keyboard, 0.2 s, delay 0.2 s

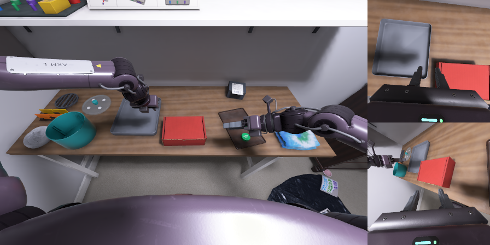R 192 445 295, -74 60 29, 67 67 32, 49. L -168 480 429, 0 91 42, 100 0 0, 33. Base. Head 0 54. Camera 676, 0 82 58, 100 0 0

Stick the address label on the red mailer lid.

R> d9 f7 w19 k3 e6 l1
